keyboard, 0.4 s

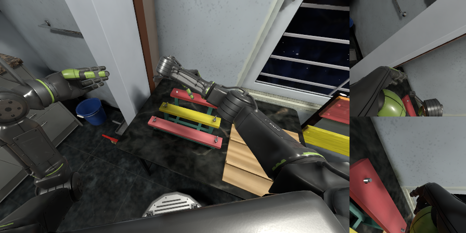R 106 443 518, 58 78 -22, 36 0 93, 71, tips 15 -12 123, 15 106 124, 6 43 74, -10 40 66, -21 39 59. L -217 230 350, 87 11 49, 48 -40 -78, 96, tips 15 12 123, 21 -106 124, 4 -106 125, -13 -107 122, -28 -104 102. Base. Head -8 52. Camera 662, 0 79 61, 100 0 0

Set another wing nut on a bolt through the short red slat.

R> x4 thumb 0 4 0 index 0 -5 1
